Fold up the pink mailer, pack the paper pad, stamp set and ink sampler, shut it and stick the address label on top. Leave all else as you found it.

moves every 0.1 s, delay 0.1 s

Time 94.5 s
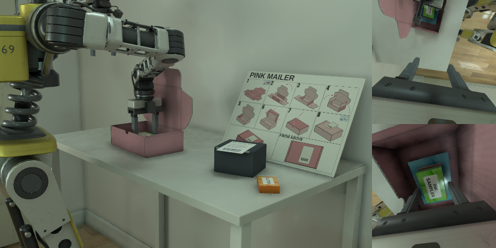C511 R468583610500600500580500560067e492505546 L429516635500600500421500439070e365476665

R498459475e518471480 L510509494
R502468458502500501492 L521515488500500500497
R510476450507499505500 L534517480
R518480451512499510492 L544514475
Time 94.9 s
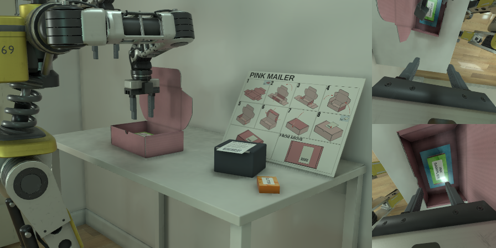C511 R467565600500600502580499560055e500493537 L434519633500600500421500439067e370475665

R527482456517500514500 L551505475
R533482462521500517491 L554496479499500499496e556482486
R540481470522499518500 L556489485497500498500
R546482479522499517500 L557485492495500495500
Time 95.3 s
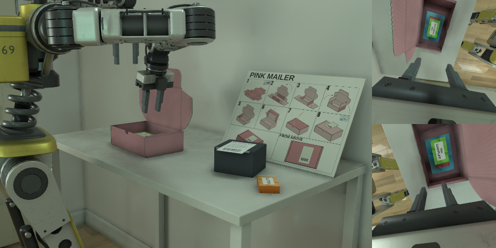C511 R480556580478593530579499561038e510496489 L457521622500600499421499439063e399467660

R552484492520500515500 L558485500490500490500
R554488503518500513500 L559487507486501487500
R550495517512500509500 L558491514485501486500
R542502526507500505497 L553497517486501486500
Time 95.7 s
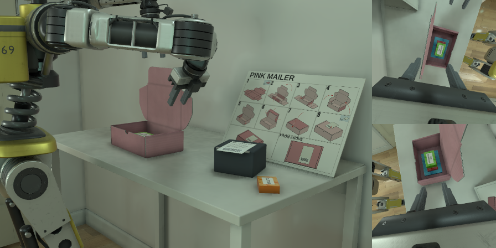C511 R499550576462576553580498560038e507502477 L479516621511598486421500439063e407469657

R522509526 L536507514490500490500
R505512519 L518513509495500495500e504510501
R498509510 L506509505
hold
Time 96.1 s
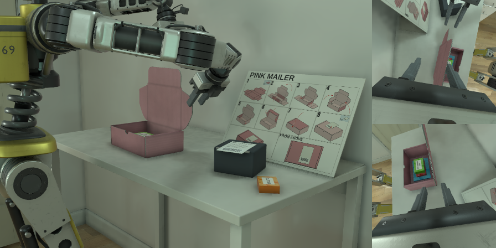C511 R511552586458570557580498560035e509507487 L495518626523593471420501440063e413476657

hold
hold
L500500500
hold
L502501502499500501500
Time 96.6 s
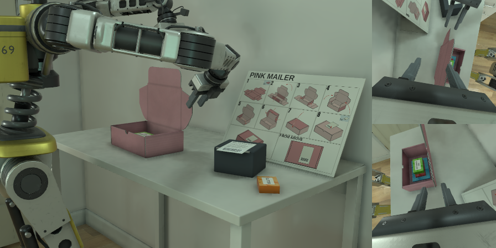C511 R510553587458571557580498560035e509507488 L496519626524593471420502440063e412476657

L505501505498500502500
L506501505498500502500
hold
hold
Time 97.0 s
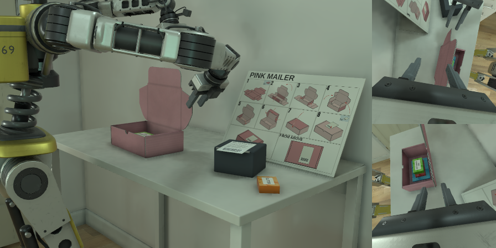C511 R510553587459571557580498560035e509507488 L498519628522593469420499440063e415477656

hold
R496502510499500502500 L501504501500500501500
R491504520497500504500e502500522 L502509502
R484506527e502500527 L501514502
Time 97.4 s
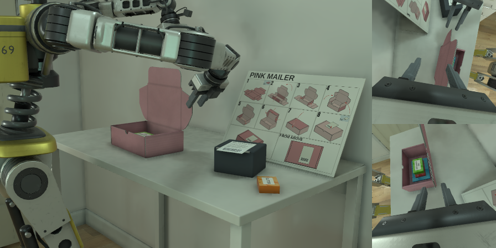C511 R510553588458571557580499560035e509508489 L498520628521593469420498440063e415477656

R480507528499500501493e501500525 L500515501
R479507526500500500500e500502523 L499514499
R483505522500500500494 L499513499
R489503515 L499510499
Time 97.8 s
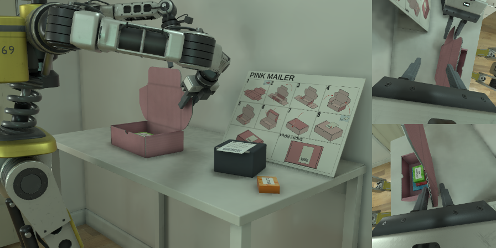C511 R501556601455571555579503561022e509508502 L498527628521593469420498440063e415480657

R494501507500500500478 L498506498
R497500502 L496503497
L495501497
R499500501 L495500496
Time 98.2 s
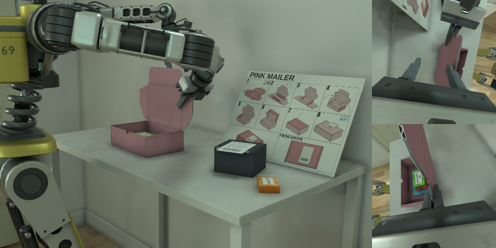C511 R499557604456571555579503561002e509508504 L497529627521593469420498440063e414481658

L494499495499500500503
L493499494
L492499493500500500508
R501500500500501500500 L490503491
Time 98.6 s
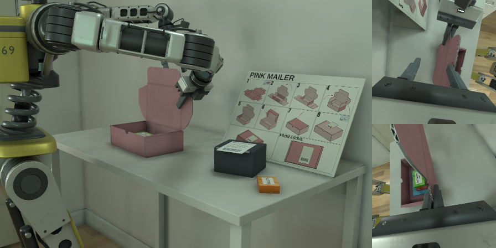C511 R498557604455571555579502561002e509508504 L495529626521593469420498440066e412481659

L487508489499500501506
L486516488499500501500
L486523489
L490529492
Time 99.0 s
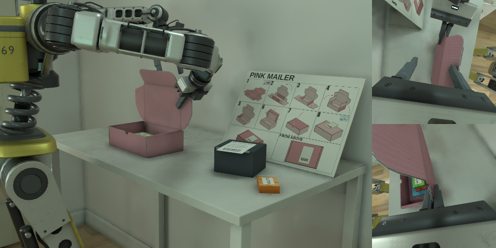C511 R498557604455571555578501562002e509509504 L489532621522592468421498439080e408482661

L493532496e499508502
L494528496
L493524496501500500477
L493518495
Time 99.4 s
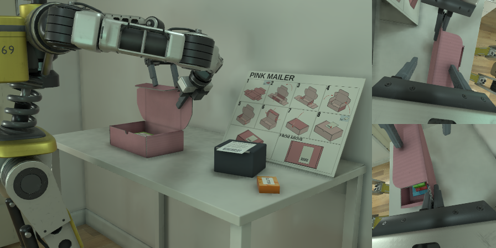C511 R498557604456571555579502562002e509508504 L486543619521592468421497439079e407485662

L494512496
hold
hold
L500503500
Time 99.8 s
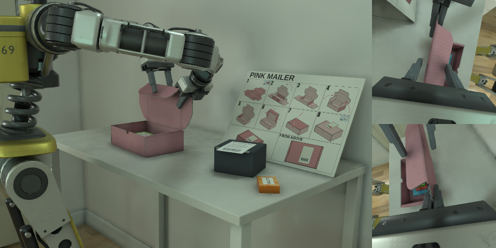C511 R499557604456571555579502561002e509508504 L484546617521592468421498439056e406486662

L500503500500500500479
hold
L500502501
hold
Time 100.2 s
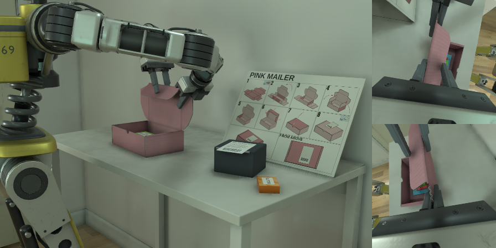C511 R499557604456571556580502560002e509508503 L484546617521592468421497439036e406486662

L500499501
L499496500
L500489501501500500510
L502481502
L504470504500500500524
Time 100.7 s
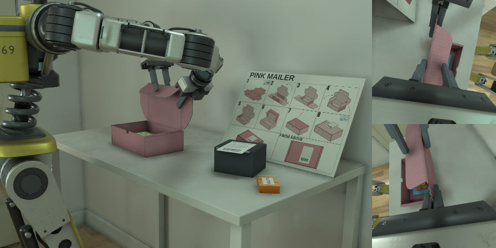C511 R499557604456571555580502560002e509508504 L484543617521593469421498439046e406485662

L503462508
L495466517498500499509
L482481530496500497500
L473494541495500496496
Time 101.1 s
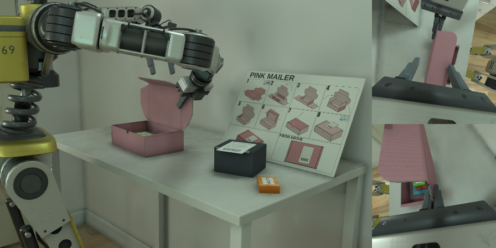C511 R499557604456571555580502560002e509508504 L483529623522592467421497439071e404481662

L469499544495500496500e454511511
R500500500500500500524 L470501543495500496495e457510507
L470503542495500496500e460510504
R502500498499500499500 L474514535495500497494
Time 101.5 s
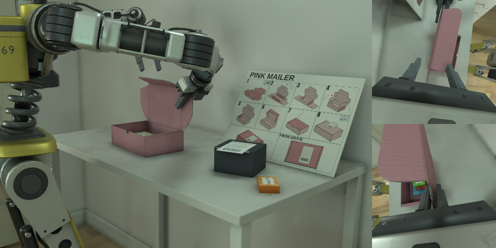C511 R499557604456571555580502560026e509508503 L470529642528587460420498439063e385485667

R505501494496500497500 L482531524497500498500
R510503487493500495500 L491546512499500499485
R515503482490499493500 L496553504
R515503481490499492500 L498549499500500500488
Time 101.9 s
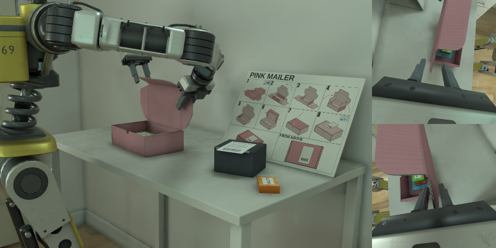C511 R502558600460577550580502560026e510506503 L464544651530585456420497440042e375492668

R512503485492500493497 L500540498
R507502490495500496500 L500526499
R503500496497500499500 L500512499
hold
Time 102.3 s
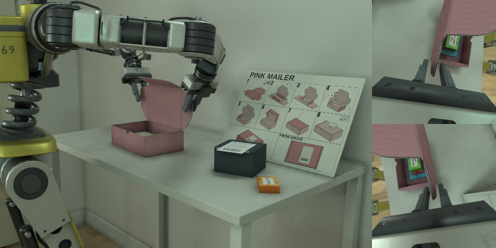C511 R506559595466585541579502561023e510501502 L463559650530585456420497440030e376497668

R500500500500500500500
hold
hold
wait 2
R500500501500502500477 L501500502500498500471
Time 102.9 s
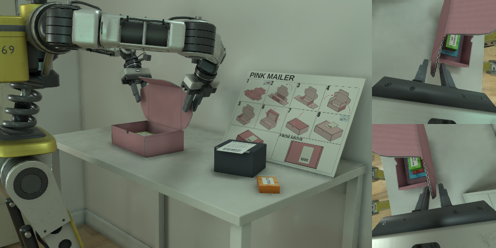C511 R506559595466585541580503561023e510501502 L463559650530585456420497440030e376497668

R499500502500505500500 L501500503500496500500
R498500500500510500500 L499500500500491500500
R496500498500515500500 L497500497500485500500
R494500497499523500500 L496500494500477501500e480494499
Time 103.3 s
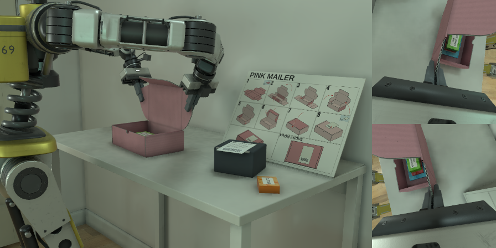C511 R506559595469585543584503554002e510501501 L464559651533585459425498434002e375497668

R492500497499529499500 L495500493500471501500e479493498
R491500498499532499500 L495500491501468501500
R490501498499532500500 L496500491500468502500
R490501499498531500500e501500505 L497500491500469502500
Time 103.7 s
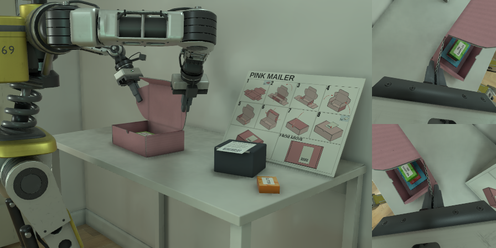C511 R502558594489585551598502518002e510495495 L461558648547585476456499410002e366495667

R490501501498532500500 L498501490500468502500
R490501502499533500500 L500501489500467502500
R491501504499534500500 L501501489500466502500
R491501505499533500500e497516531 L502500490500467502500
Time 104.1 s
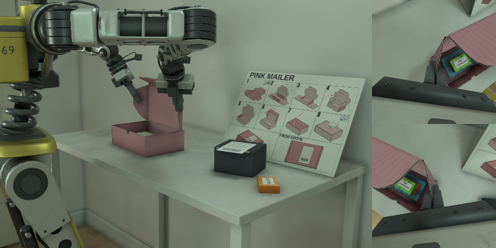C511 R498558594514586550596502470002e511495499 L460558644552585500502499400002e366495667

R493501505499529500500e496516530 L503500492500471502500
R496501503499517500500e497508520 L503500496500483501500e520505501
R502501500500496500500 L500501502499504501500
R505501495500479500522 L496501506499521500522
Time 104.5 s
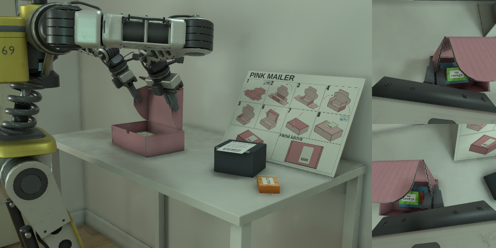C511 R495558596532586540577501436002e509500510 L461558640547586520540499409002e376497668

R507500491500471501500 L493500508499529500500
R508499486501469501512 L487500511499531501524
R508498477501470500500 L479499514499530500500
R510499471501472500500 L475499517499528499500
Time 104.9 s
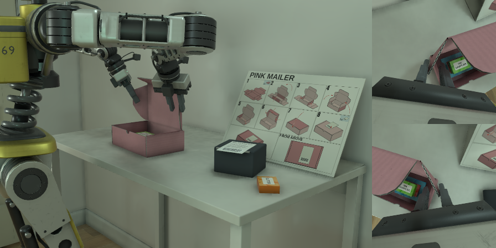C511 R498558592514586549595502469026e510498497 L458558644551586500504498400026e363496667

R519500478501473500500 L483500524499527498500
R528502488502473500508 L495501529499527498508
R528502503502472500500 L509502526499529499500
R522502517501469501510 L523502516499531499510
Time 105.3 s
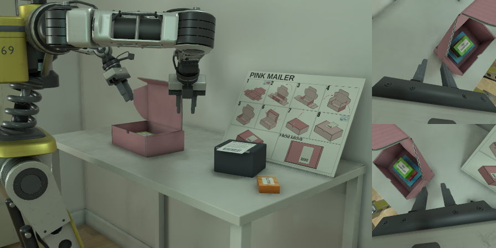C511 R505558582493585552600502509034e509498483 L451558654548585479464497407034e354496664

R507501525501467501500 L527501500499532499500e547499511
R490500525501468500500 L522500485500532499500
R480499519501477500500 L513499477500523499500
R479499514 L508500476500510499500
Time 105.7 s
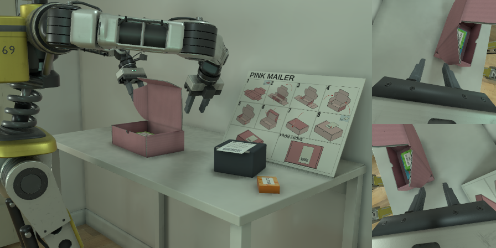C511 R509559591469584545585503553044e510502497 L461559655534584458426497433044e372496668

R480500512500498500500 L507499478
R482500513 L508499479
R484500515 L510500481
R486500516 L512500482
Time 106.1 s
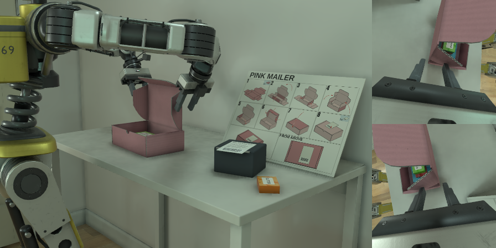C511 R500558598465584542580503560044e510503505 L465558644531584455420497440044e378497668

R488500516501500500500e499496514 L513500484
R491500514501500500496e499495514 L512500488500500500496e513499499
R494500511502500498500e499498507 L509500492501500498500e507496500
R495501508504500495482e500498501 L506500494504500495480
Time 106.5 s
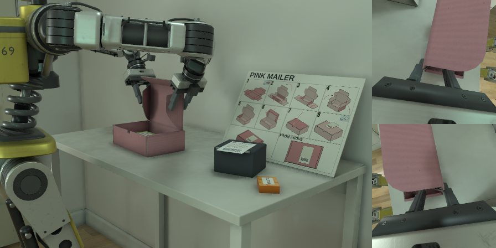C511 R496558603465584542580503560040e509502509 L469558639531584455420497440042e382497668

R497502504505501493500e501498494 L503501496505500493500
R499501501506501492490e501499493 L501501498505500492490
R498501499506500492500 L499501499506499492500
R496501497506500493494 L496502497506499493494
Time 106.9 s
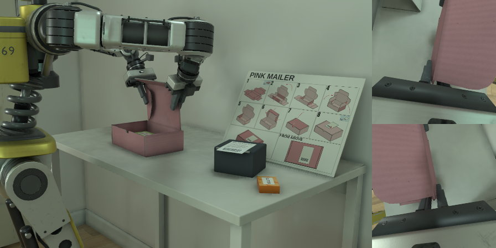C511 R494559605474584549579490560013e510501507 L471558637540583461420510440013e379495668

R494502495507500491494 L493503495507500491494
R492504493510500487500 L491504494510500487500
R491506492512500484500 L490506493512499485500
R490507491513500483500 L489508493513499484500
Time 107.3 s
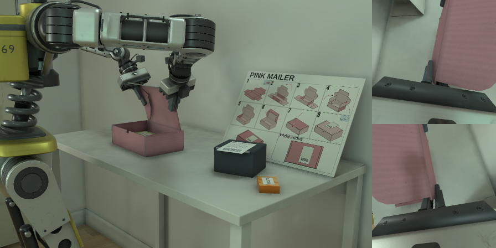C511 R491560603488580559576469557006e510500501 L468560635554580472424531443008e370496668

R490508492513500484500 L490508493512500484500
R491508493512500485500 L491509494511500485500e479517494
R493508494510501486500 L492509495510499486500e482518494
R495507496509501489500 L493508496508499489500e487516494
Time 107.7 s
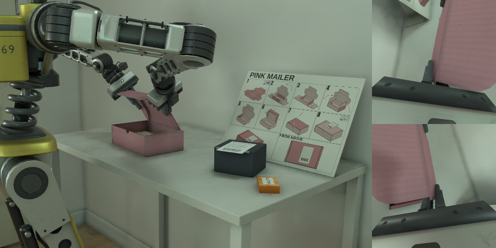C511 R488562600504569572566444550006e509507495 L464562632570570484433556451008e362500666

R498504498505500493500 L497505499505499494500
R503499502499500501500 L502499503499500502500
R509494503495500506524 L505495508495500507523
R513494499494500507500 L502495513494499507500
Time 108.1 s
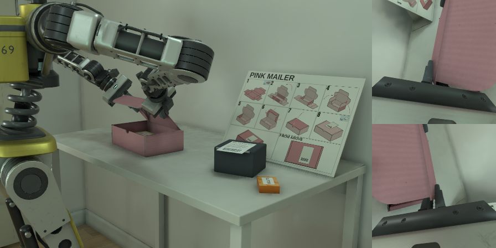C511 R486563599510564576560435546006e508513493 L463563631576564489439565455007e359504665

R516496490495501507540e504475492 L494496518495499506540
R519497483495501507500e502476486 L488497523495499506527
R521497479495500507504e500477482 L485497526494500507509
R523498476495500506500e499477479 L483498528495500506500
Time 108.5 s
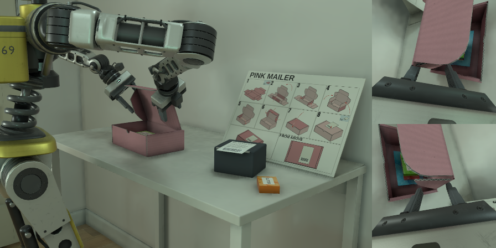C511 R493561596504570571567445550058e510503490 L461561638569570485433555450058e357500665

R523499477496500505500e498481481 L483498527496500505500
R519498480497500504500e498487483 L485498522497500504500
R513499486e497492488 L490498515e495499498
R506501493 L495500507e495501498
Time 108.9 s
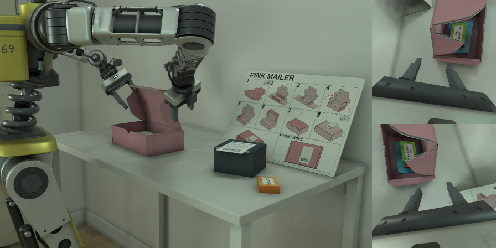C511 R502560586498574567571454553062e509494482 L454560650564574480429546446062e351497663

L498500502
hold
hold
R507498511 L500488499500500504500
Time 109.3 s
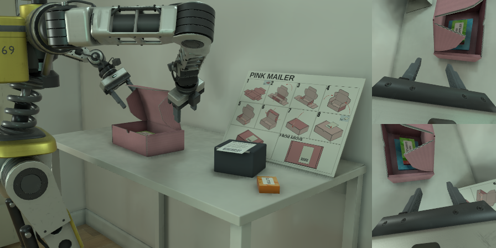C511 R504560584498574567571454554062e508494480 L453560651563575480429546446062e349497662

R516498524500500501507 L501475496500500509500
R522502538499499504500 L504463490500499515500
R524508547499498507507 L507458484501498521504
R521511552499498509500 L513460479501497526500
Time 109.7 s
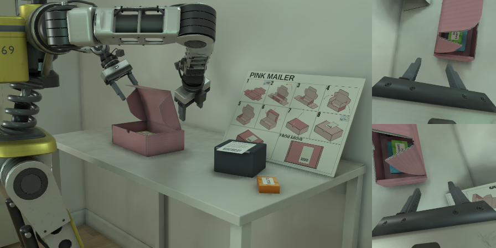C511 R509560594495575566572457554069e510495490 L453551649554582480424537446062e352496663

R514514553499497510504 L519466474502497529500
R502517553500497511500 L525474469502497529500
R490522552500498510500 L528481465502497528500
R480528545499498508500 L529487461502497526500
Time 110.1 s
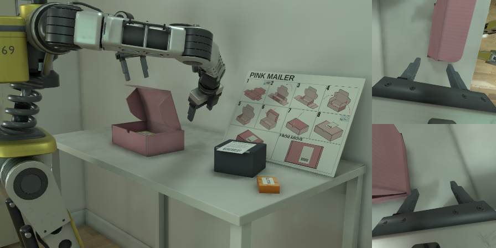C511 R515567619479573565576470558080e506510520 L462535637513598485418502442066e391485666

R475532537499499506500 L530491459501498522503e577482473
R476529523500500503500 L531495458501499515500
R478521511 L529499459501500507500
R483512500 L519507469500500502500
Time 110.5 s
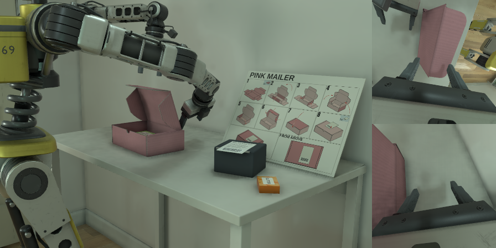C511 R506578633472572564577476560080e499518532 L474531621486598487422481440069e415480657

R487505495 L509513483
R494501496 L502510494
R498500499
L500500500
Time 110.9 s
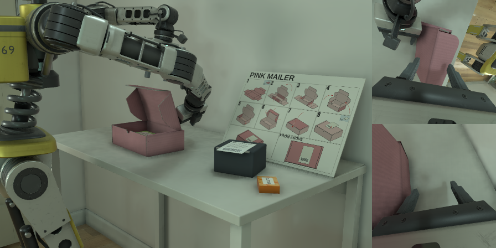C511 R500581632473572564577476559080e499519530 L479535612484598488423480440069e423481652

hold
L500502500
L499511497500500501500
L497520494499500501495
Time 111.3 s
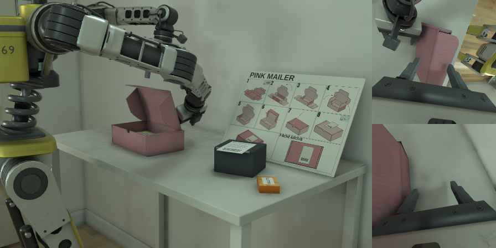C511 R501581632473572564577476559080e499519530 L479535612484598487423480440069e423481652

L497519494499500501500
L496514497500500500496
L496512497501500499500
L497513498502500498500
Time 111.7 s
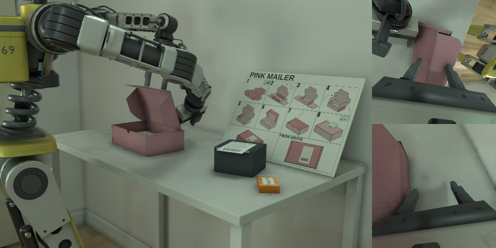C511 R501581632473572564577476559080e499519530 L477542610483598487423479440060e423485652

L496515497503500496500
L496517497504500495496
L495519496506500493500
L495520496508500490496
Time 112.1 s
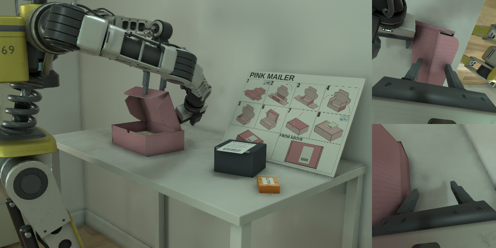C511 R500581632473572564577476559080e499519530 L475549609490599492422487439056e422487654

L494520496510500488500e495496503
L494520496511500486492
L493519495513500485500
L491519493513500484497
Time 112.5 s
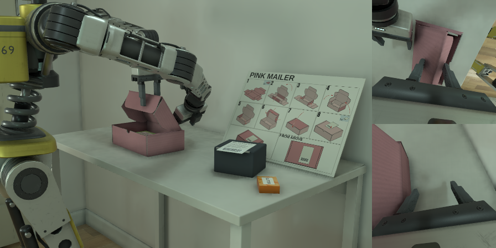C511 R500581632473572564577476559080e499519530 L473557607506600504421507439045e420486655

L491519493513500484500
L491520494513500484500
L493521495514500484500
L494520496513500485500
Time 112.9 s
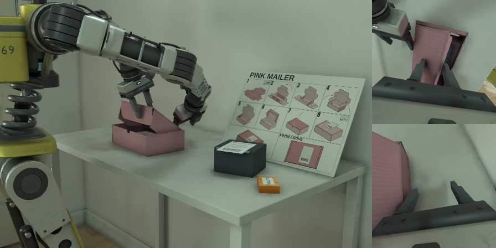C511 R500581632473572564577476559080e499519530 L469565604530592523427538443043e424488652

L496518497511500486500
L498514498508500490500
L498506498499500502500
L497498497490500513503
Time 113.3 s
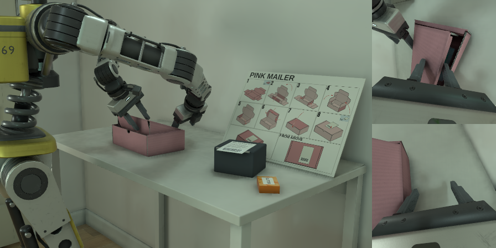C511 R501581632473572564577476559080e499519530 L467572602548579537437561451043e432496646

L495497496485500518500
L492500494485500518513
L492504493488500515500
L491508492491500511510
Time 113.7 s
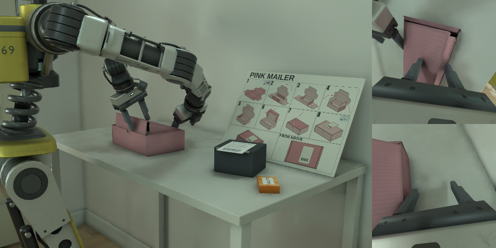C511 R501581632473572564577476559080e499519530 L465572601529593523427537443056e426493651

L493513494494500506500e500506499
L495515496497500503500
L497515498
L498513498
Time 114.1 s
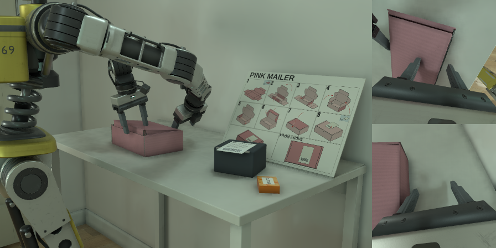C511 R501581632473572564577476559080e499519530 L462577598518597514423523440067e426496651

L500510499
L500506500
L500505500
L500505500
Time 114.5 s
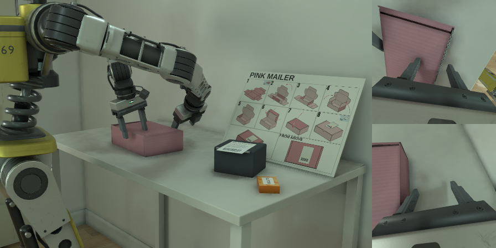C511 R500581632473572564577476559080e499519530 L462579598519597514424524440067e426497651

hold
hold
R509490501 L500489500
R518478500 L499471502
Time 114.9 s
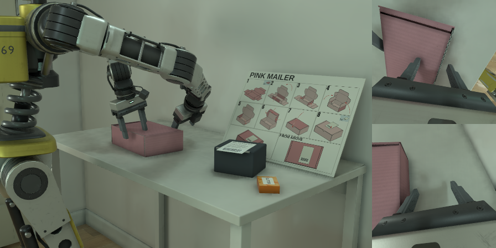C511 R501581632473572564577476560080e499519530 L462579598519597515424524440067e426497651

R521461492 L497455513498500502500
R519453481500500500497 L491449524497500504500
R520465464 L485449533496500505500
R521486449500499500491e518488450 L481453536496500506500e447473522
